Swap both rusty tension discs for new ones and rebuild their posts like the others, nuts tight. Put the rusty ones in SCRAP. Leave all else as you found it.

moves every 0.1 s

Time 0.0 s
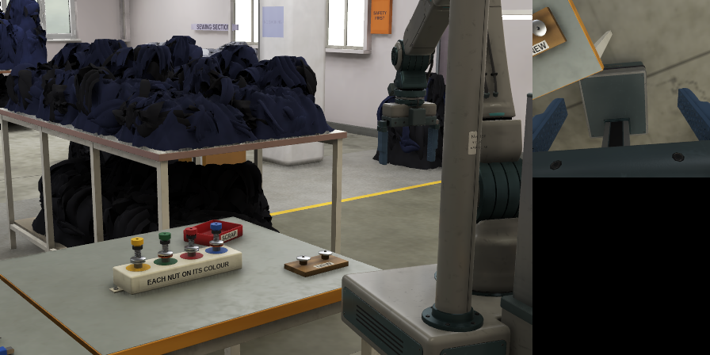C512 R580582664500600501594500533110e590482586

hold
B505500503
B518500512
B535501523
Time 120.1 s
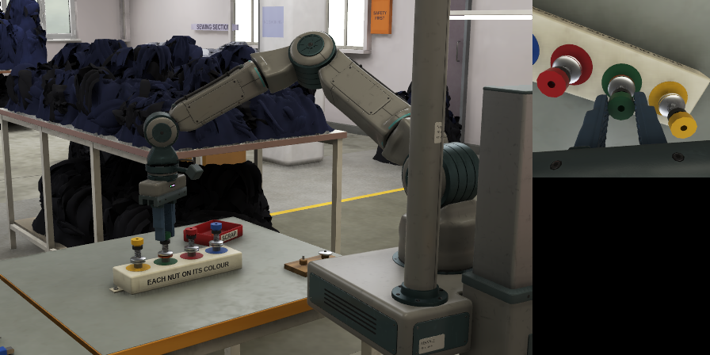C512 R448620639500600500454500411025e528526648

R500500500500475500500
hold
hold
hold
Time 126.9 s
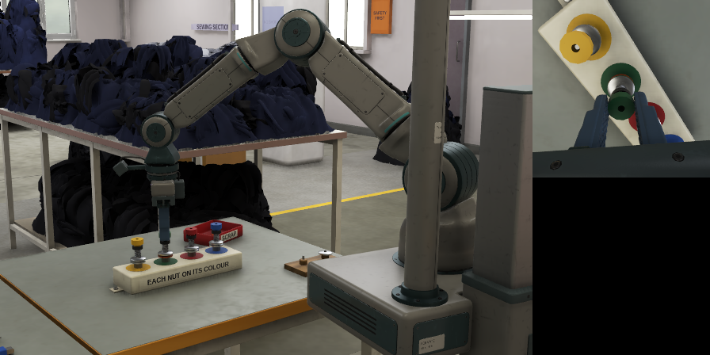C512 R447619639500600500475500597025e521513626

R500499500499442500500
R500499500499442500500
R500500500499443500500
R500499500500443499500
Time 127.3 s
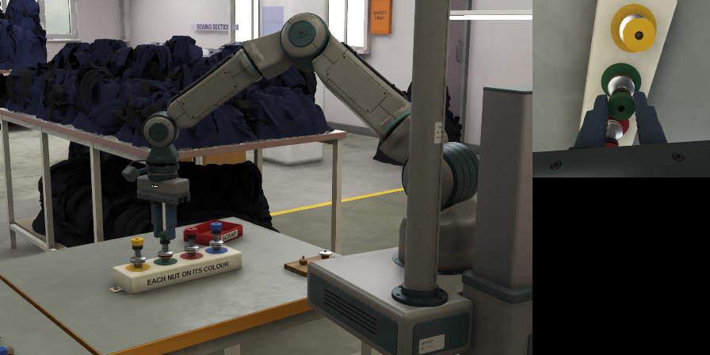C512 R447619639500600500413500549025e523516633

R500499500500442499500
R500500500499442499500
R500500500499442499500
R500500500499443499500
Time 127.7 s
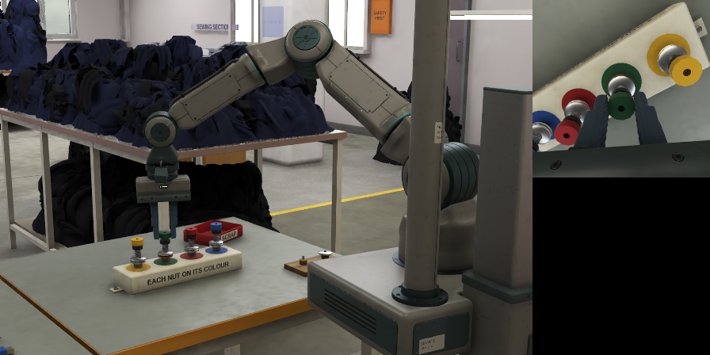C512 R447619639500600500404500471025e526519640

R500500500500443500500
R500500500500442500500
R500500500500442499500
R500500500500442499500
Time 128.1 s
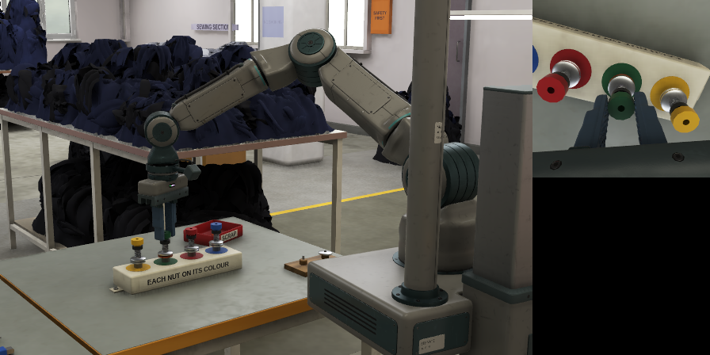C512 R448619639500600500455500411025e528524646

R500500500500455499500
R500500500500476500500
hold
hold
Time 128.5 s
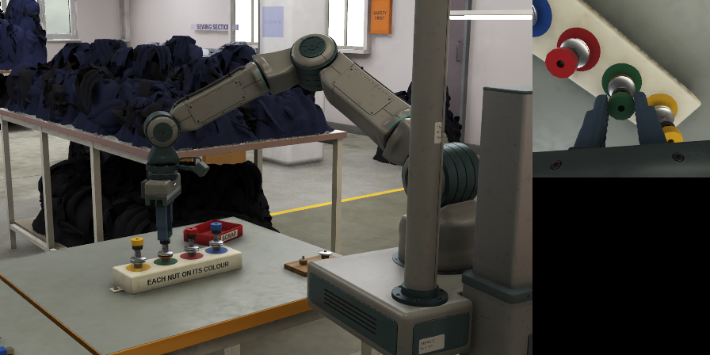C512 R448619639500600500485500401025e528526649

hold
R500500500500500500511
hold
hold
hold
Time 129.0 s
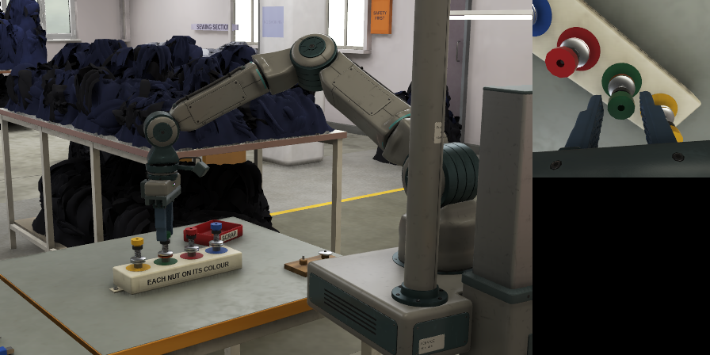C512 R448619639500600500485500401036e528526648

R500500500500512500500
R500500500500534500500
R500499500500551500500e497491490
R501499500500557500500
